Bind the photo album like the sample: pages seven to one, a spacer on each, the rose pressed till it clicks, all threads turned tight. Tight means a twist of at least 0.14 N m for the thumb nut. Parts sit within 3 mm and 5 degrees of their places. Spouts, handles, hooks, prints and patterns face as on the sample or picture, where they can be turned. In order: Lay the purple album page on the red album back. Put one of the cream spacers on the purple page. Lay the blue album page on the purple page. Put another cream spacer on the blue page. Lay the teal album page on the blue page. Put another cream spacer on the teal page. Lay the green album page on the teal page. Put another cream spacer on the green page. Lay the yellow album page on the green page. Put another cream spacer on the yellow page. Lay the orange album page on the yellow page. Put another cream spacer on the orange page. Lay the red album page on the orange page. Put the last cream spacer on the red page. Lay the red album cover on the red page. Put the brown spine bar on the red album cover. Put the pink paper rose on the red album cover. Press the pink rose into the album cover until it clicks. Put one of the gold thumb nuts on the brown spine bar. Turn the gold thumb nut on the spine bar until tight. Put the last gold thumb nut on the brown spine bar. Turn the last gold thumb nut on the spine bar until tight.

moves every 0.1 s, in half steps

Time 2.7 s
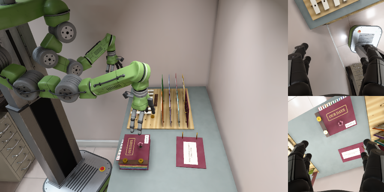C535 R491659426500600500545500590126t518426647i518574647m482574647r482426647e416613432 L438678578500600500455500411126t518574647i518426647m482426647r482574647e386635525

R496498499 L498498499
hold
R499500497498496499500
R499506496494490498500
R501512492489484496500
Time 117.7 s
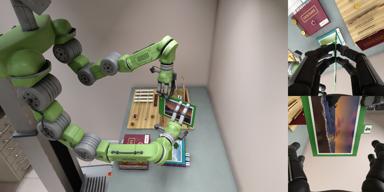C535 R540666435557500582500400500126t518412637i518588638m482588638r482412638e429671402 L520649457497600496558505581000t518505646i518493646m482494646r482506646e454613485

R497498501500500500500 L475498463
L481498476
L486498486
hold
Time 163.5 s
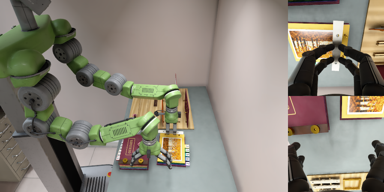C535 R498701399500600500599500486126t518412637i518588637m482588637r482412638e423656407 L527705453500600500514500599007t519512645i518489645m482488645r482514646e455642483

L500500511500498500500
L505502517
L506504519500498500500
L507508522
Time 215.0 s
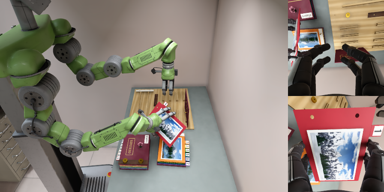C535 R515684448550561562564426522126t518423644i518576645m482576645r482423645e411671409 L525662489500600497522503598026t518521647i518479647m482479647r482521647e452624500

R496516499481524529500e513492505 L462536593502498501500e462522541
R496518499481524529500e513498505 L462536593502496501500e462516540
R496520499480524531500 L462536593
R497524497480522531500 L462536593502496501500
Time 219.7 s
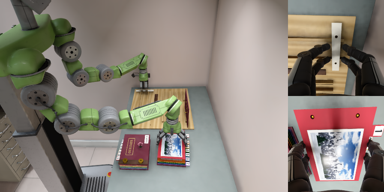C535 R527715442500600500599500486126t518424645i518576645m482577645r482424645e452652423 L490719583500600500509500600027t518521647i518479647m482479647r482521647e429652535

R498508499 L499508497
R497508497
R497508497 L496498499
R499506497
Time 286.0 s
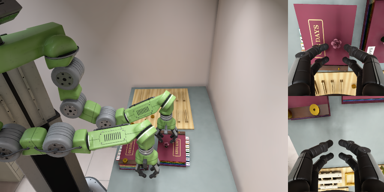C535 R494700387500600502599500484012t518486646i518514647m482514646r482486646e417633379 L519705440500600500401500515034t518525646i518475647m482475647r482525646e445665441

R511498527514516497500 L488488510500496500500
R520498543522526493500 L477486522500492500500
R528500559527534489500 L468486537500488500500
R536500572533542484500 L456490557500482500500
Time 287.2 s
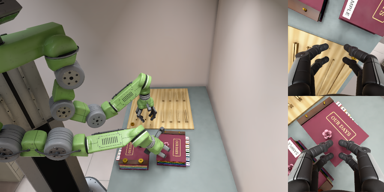C535 R513707423543582538566500425012t518486646i518514647m482514646r482486646e411645384 L491702482500600500404500472034t518525646i518475647m482475647r482525646e428665447

R496528501 L422500563502480501500
R494520500 L418500558500480500500
R496510501 L422508546499480502500
R494506500 L430522534501480503500
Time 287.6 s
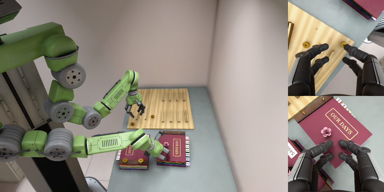C535 R513711423543582538566500425012t518486646i518514647m482514646r482486646e411646384 L475704494501600499409500458034t518525646i518475647m482475647r482525646e421666446

R494506500 L443536522502480501500
L459542509502482501500
L475540499501486503500
R496506499 L487532495499492502500
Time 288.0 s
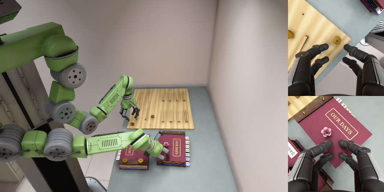C535 R513711423543582538566500425012t518486646i518514647m482514646r482486646e411646384 L467713496500600500415500447034t518525646i518475647m482475647r482525646e417671442

L493520495500496500500
Rm500501501
Rr500500501
hold
hold
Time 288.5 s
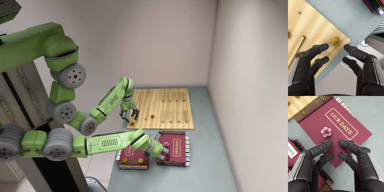C535 R513711423543582538566500425012t518486646i518514647m482514647r482486647e411646384 L466714495500600500416500446034t518525646i518475647m482475647r482525646e416673441

L498504499
L499512497
L501518498
L501522498
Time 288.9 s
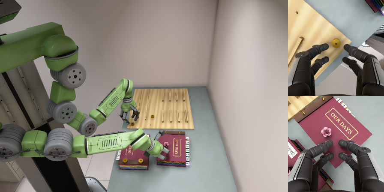C535 R513711423543582538566500425012t518486646i518514647m482514647r482486647e411646384 L467717495500600500416500446034t518525646i518475647m482475647r482525646e416674441

L499522497
L499520497
L500514500
Rr500499500 L498510499
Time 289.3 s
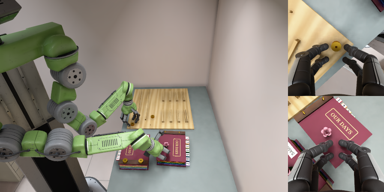C535 R513711423543582538566500425012t518486646i518514647m482514647r482486647e411646384 L467722495500600500416500446034t518525646i518475647m482475647r482525646e415675440

L498504499
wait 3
Lt500498500i500503500m500503500r500498500
Lt500496500i500505500m500505500r500495500
Rm500502501 Lt500496500i500505500m500505500
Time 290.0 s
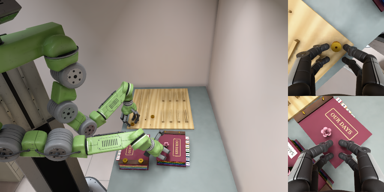C535 R513711423543582538566500425012t518486646i518514647m482514647r482486646e411646384 L467722495500600500416500446029t518523646i518477647m482478647r482523646e415675440

Lt500496500i500506500m500505500r500495500
Lt500496500i500505500m500505500r500495500
Lt500496500i500504500
Rr500499501 Li500505499m500504499r500496499
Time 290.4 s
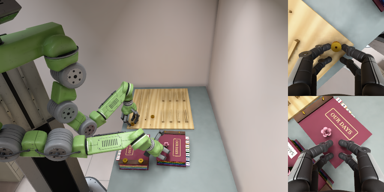C535 R513711423543582538566500425012t518486646i518514647m482514647r482486646e411646384 L467722495500600500416500446022t518519647i518481647m482483647r482517646e415675440

Rm500502500 Lt500495498i500510496m500508497r500492497
Lt500492497i500515494m500512495r500488495
Lr500490496
Rm500502501 Lt500490497m500508498r500493498
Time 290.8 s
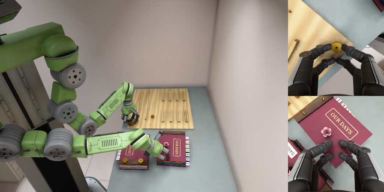C535 R513711423543582538566500425012t518486646i518514647m482514646r482487646e411646384 L467722495500600500416500446019t518518646i518483646m482493642r482507642e415675440

Li500513496m500504499
Li500512496m500502500r500498500
Lt500492497i500511497m500501500r500499500
Lt500494498i500510497m500499501r500501501
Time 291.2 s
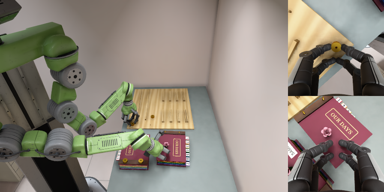C535 R513711423543582538566500425012t518486646i518514647m482514646r482487647e411646384 L467722495500600500416500446019t518518646i518483646m482493643r482507643e415675440

Lt500496498i500508498m500497501r500503501
Rr500498501 Li500506498m500496501r500505501
L498494499t500497499i500505498m500495501r500505501
L498488499i500505499
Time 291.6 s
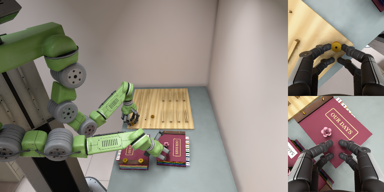C535 R513711423543582538566500425012t518486646i518514647m482514646r482487647e411646384 L467721494500600500416500446020t518518646i518482647m482489645r482512644e415675440

L498474499t500494498i500509497m500502499r500498499
Rm500501501r500497501 L500462500t500492497i500512496m500506498r500494498
L508452496t500491497i500513496m500507498r500493498
L516450491
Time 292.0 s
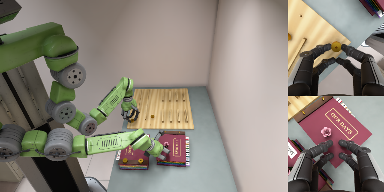C535 R513711423543582538566500425012t518486646i518514647m482514647r482486647e411646384 L468713494500600500416500446019t518518646i518483647m482493643r482507643e416673441

L533454484500502500500i500512496m500502499r500498499
L551464476500506500500t500493498i500510496m500499500r500501500
L569478467500506500500t500495498i500508497m500498501r500502501
L580492461498506499500t500495499i500507498m500497502r500503502
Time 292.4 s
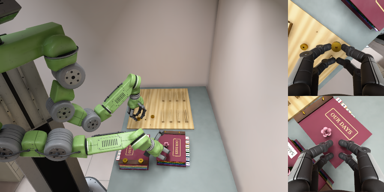C535 R513711423543582538566500425012t518486646i518514647m482514647r482486647e411646384 L481706488500600500414500450019t518518646i518483647m482492644r482508643e421670445

L587498459498506499500t500496498i500506498m500497501r500503501
Rm500502501 L589500460500506500500t500496499m500497501r500503501
L590500458501508498500i500505499m500497501r500503501
L585500458499508497500r500501501
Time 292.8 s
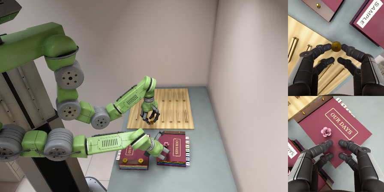C535 R513711423543582538566500425012t518486646i518514647m482514647r482486647e411646384 L501707479499600500411499454020t518518647i518482647m482489645r482512645e433670449

L575498463499506497500t500495499i500507498m500501500
L564498470499504497500m500501500r500499500
L543498480499504497500t500496499i500506498m500500499r500500499
L526498488t500497499i500505498m500498500r500502500
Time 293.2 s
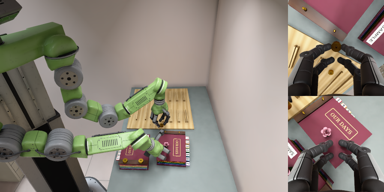C535 R513711423543582538566500425012t518486646i518514647m482514647r482486647e411646384 L513707473499600500410499457020t518518647i518482647m482489645r482511645e443669450

Rm500503501 L511498493t500498499i500504499m500497501
Li500503499m500497501r500503501
Li500504499
L497498501t500496498i500506498m500501499r500499500
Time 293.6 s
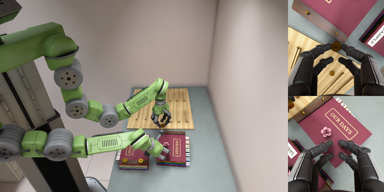C535 R513711423543582538566500425012t518486646i518514647m482514647r482486647e411646384 L514707472500600500410500457020t518519647i518482647m482486646r482514646e445669450

Lt500495498i500507498m500503499r500497499
Lt500494498i500508497m500504498r500496498
L501500496t500493498i500511496m500505498r500495498
L505502487
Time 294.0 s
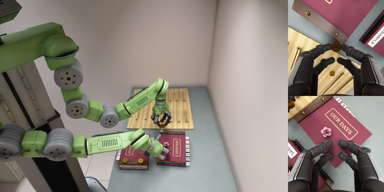C535 R513711423543582538566500425012t518486646i518514647m482514647r482486647e411646384 L515707471500600500410500457019t518518646i518483647m482491644r482510644e445669450

L507502479
L509502476i500510497m500501500e506496494
L508502477t500494498i500509497e506496496
L505504485i500508498m500499501r500501501e505500498
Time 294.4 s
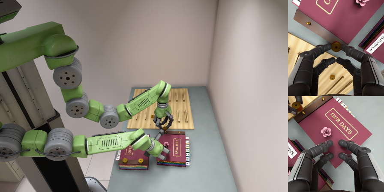C535 R513711423543582538566500425012t518486646i518514647m482514647r482486647e411645384 L517708467500600500410500457019t518518646i518483647m482492643r482508643e446669449

L501504492t500495499i500507498m500498501r500502501e504504499
Rm500504501 L499504496t500496499m500497501r500503501e501504498
L498506499i500506498m500497501r500503501
L498506499t500497499i500505498m500497501r500503501
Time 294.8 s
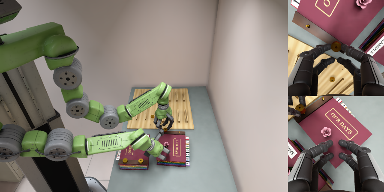C535 R513711423543582538566500425012t518486646i518514647m482514646r482486646e411646384 L517710466500600500410500457019t518518647i518482647m482489645r482511645e446670448

L497504501i500504499m500497501r500503501
L498504499t500498499
L498504499t500497499
L498502499i500506498
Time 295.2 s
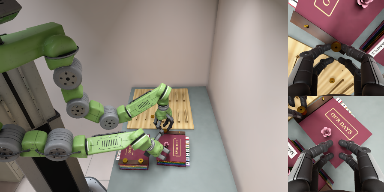C535 R513711423543582538566500425012t518486646i518514647m482514646r482486646e411646384 L517711466500600500410500457020t518518647i518482647m482487645r482513645e445670448

Rm500503501 L497502501t500495499i500507498m500502500r500498500
Lt500495498m500503499r500497499
Li500508498
Rr500497501 Li500507498m500501499r500499499
Lt500496499i500506498m500499500r500501500
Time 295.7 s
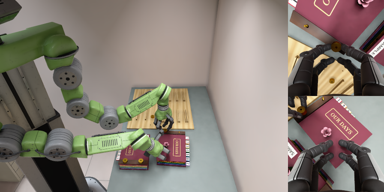C535 R513711423543582538566500425012t518486646i518514647m482514646r482486646e411646384 L517711466500600500410500457019t518518646i518482647m482490644r482511645e445671448

L500498500500514500500i500507498m500499500r500501500
L504498501500540500500t500495499i500508498m500501500r500499500
L509498503500568500500t500494498
L513498500500590500500
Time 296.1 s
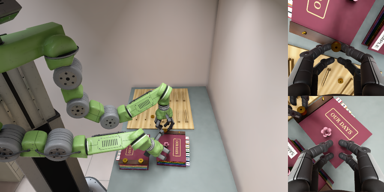C535 R513711423543582538566500425012t518486646i518514647m482514646r482486646e411646384 L519711466500600500401500485019t518518647i518483647m482490644r482511644e447669449

L513498498501602498500t500495498i500507498m500500501
L515498495501606498500t500496499i500505498m500498501r500502501
L513500492500608500500t500497499i500504499m500497501r500503501
L510498489500608500500m500497501r500504501
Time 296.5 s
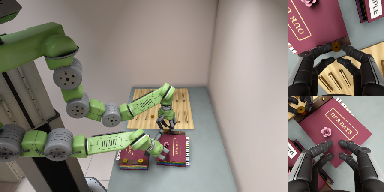C535 R513711423543582538566500425012t518486646i518514647m482514646r482486646e411646384 L522711465500600500420500560019t519518647i518483647m482489645r482511645e449666449

Rr500496501 L509498486501606498500t500498499i500503499m500497501
Re502502501 L505498485501606498500e502482494
Rm500503502 L502498484500606500500t500497499m500499500
L498500482500606500500t500495499i500506498m500502499r500498500
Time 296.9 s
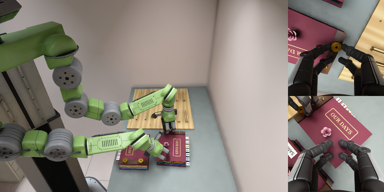C535 R513711423543582538566500425012t518486646i518514647m482514646r482486646e411646384 L524711462500600500488500599020t519519647i518482647m482486646r482514646e449663448

L495500483501606498500t500494498i500508497m500504498r500496499
L493498485500606500500m500505498r500495498
Rr500498501 L488498485500606500500m500503499r500497499
L487498489500606500500i500507498m500501500r500499500
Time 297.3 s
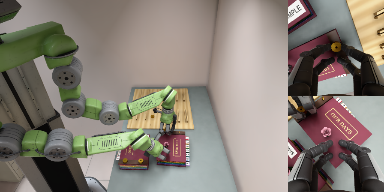C535 R513711422543582538566500425012t518486646i518514647m482514647r482485647e411646384 L523711459500600500563500577019t519518646i518483647m482490644r482510644e447661446

L484498490500606500500t500495499i500506499m500499501r500501501
Rr500499501 L481498493500606500500t500496499m500498501r500502501
Rm500504501 L481498495500606500500i501505499
L481500500500606500500t499497499i501504499m500497501r500503501
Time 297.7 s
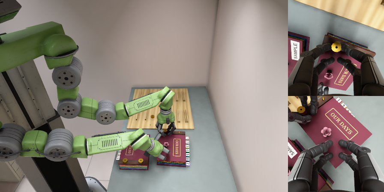C535 R513711423543582538566500425012t518486646i518514647m482514647r482485647e411646384 L519711457500600500600500508019t519519647i518483647m482489645r482511645e444659445

Rr500499501 L482500504500608500500i501503499
Rr500499501 L483498507500606500500t499498499m500497501r500503501
Rr500499501 L484500509500606500500t500498499i501502499
Rr500499501 L485500512500608500500r500502500
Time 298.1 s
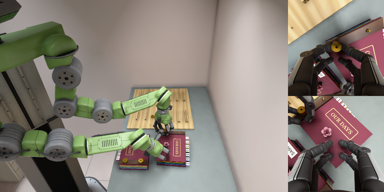C535 R513711423543582538566500425012t518486646i518514647m482515647r482486647e411646384 L516711458500600500574500433020t518519647i518483647m482486646r482514646e440656445

L489498513500606500500r500501500
Rm500502501 L492498516500606500500t500496499i500505498m500502499r500498499
L496500518500604500500t500494499i500507498m500504499r500496499
L498498516500600500500t500494498i500508497m500505498r500495498
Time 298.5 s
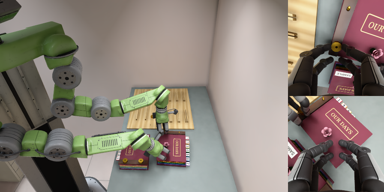C535 R513711423543582538566500425012t518486646i518514647m482515647r482486647e411646384 L515711462500600500503500400019t519518647i518483647m482487645r482513645e439653446

Re502502501 L500498511500574500500e503478503
L501498504500536500500t500495498i500506498m500500499r500499500
Lt500497499i501505499m500498501r500502501
Rr500499500 Li501504499m500497501r500503501
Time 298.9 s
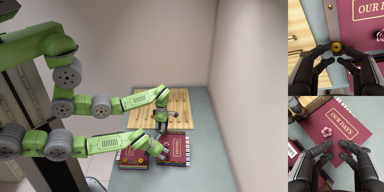C535 R513711423543582538566500425012t518486646i518514647m482515647r482486647e411646384 L515711463500600500469500405019t519518647i518483647m482490644r482511645e440650446

Rm500501500
Lt500498499i500502499m500499500r500501500
Lt500499500i500501500m500501499r500498500
Lt500501500i500499500m500501499r500499500
Lt500502500i500498500m500499500r500501500
Rm500500501 Lt500503500i500498500m500498500r500502500
Lt500503500i500497500m500496501r500503500
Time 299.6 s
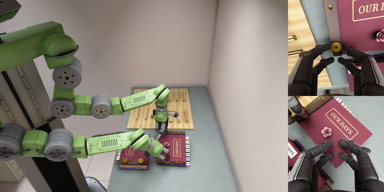C535 R513711423543582538566500425012t518486646i518514647m482515646r482486646e411646384 L515711463500600500470500405024t519520647i518480647m482488644r482513645e440650446

Lt500503500i500496500m500492501r500508501
Lm500492502r500508501
Li500498499m500493501r500507501
Lm500495501r500504501
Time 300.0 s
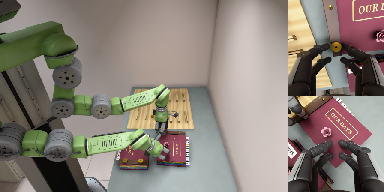C535 R513711422543582538566500425012t518486646i518514647m482514647r482485647e411646384 L515711463500600500470500405030t519523647i518477647m482480646r482520646e440650446

Rr500501500 L496500499500486500500
L496500494500462500500r500502500
L497498490500436500500
L498498487500412500500
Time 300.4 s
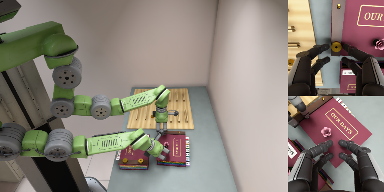C535 R513711423543582538566500425012t518486646i518514647m482514647r482485647e411646384 L515711462500600500496500400030t519523647i518477646m482478646r482523646e439651446

L502498484501400498500
L504500484501398498500
L507498486500396500500
L508498488500396500500
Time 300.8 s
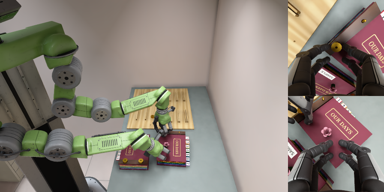C535 R513711423543582538566500425012t518486646i518514647m482514647r482485647e411646384 L516711459500600500567500426030t519523647i518477646m482478646r482523646e440655445

Rr500502500 L512498491500396500500
L513500494498396499500
L514498497498398499500
Rm500500499 L513498498500398500500
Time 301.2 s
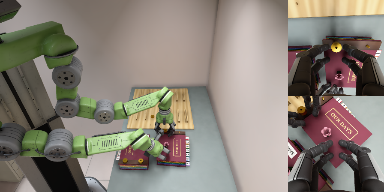C535 R513711423543582538566500425012t518486646i518514647m482514647r482486647e411646384 L519711457500600500600500495030t519523647i518477646m482478646r482523646e443658445

L514498503500396500500
L513498505500396500500
L512498508500398500500
Rm500500501 L509498512500396500500
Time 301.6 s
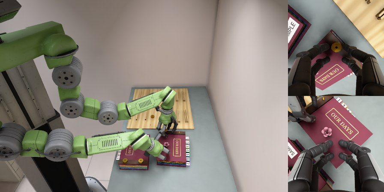C535 R513711423543582538566500425012t518486646i518514647m482514646r482487646e411646384 L522711458500600500574500567030t519523647i518477646m482478646r482523646e447660446

Rr500500501 L508498513500396500500
L505498515500398500500
Rr500499500 L501500515500398500500
Rr500499500 L498500516500396500500
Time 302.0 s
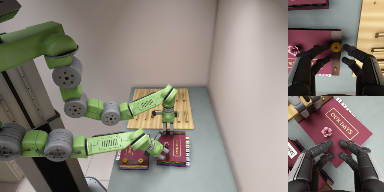C535 R513711423543582538566500425012t518486646i518514647m482514647r482487647e411646384 L524711461500600500504500600030t519523647i518477646m482478646r482523646e449663447

L496498516500398500500
L493496514500398500500
L488498515500396500500
L487498512500396500500
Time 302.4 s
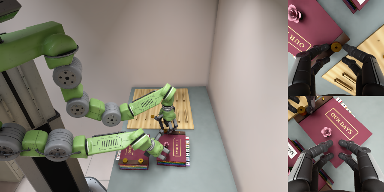C535 R513711423543582538566500425012t518486646i518514647m482513646r482486646e411646384 L523711465500600500432500574030t519523647i518477646m482478646r482523646e449666448

L484498509500398500500
L483500507500398500500
Rm500502501 L482500502500396500500
L483498500500396500500
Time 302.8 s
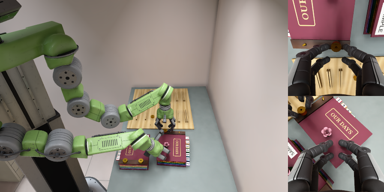C535 R513711423543582538566500425012t518486646i518514647m482513646r482486646e411646384 L520711466500600500400500504030t519523647i518477646m482478646r482523646e447669449

Rr500499501 L482498498500400500500
L483498494500404500500
L488500493500428500500
L494498498500466500500
